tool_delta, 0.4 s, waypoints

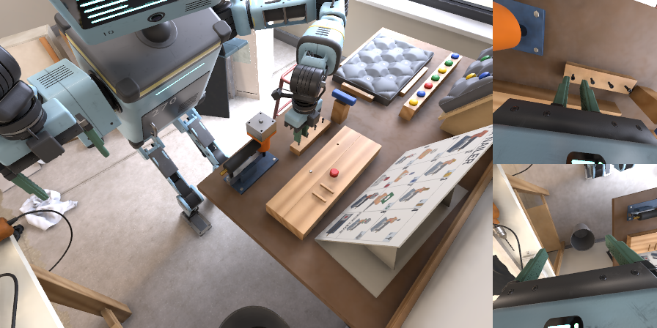R -343 405 289, 0 100 0, 70 0 72, 110. L 110 698 590, 0 100 0, 70 0 72, 21. Base. Camera 768, -7 82 57, 100 8 0

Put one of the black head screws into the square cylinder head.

R500500500 L500496518 B500500500
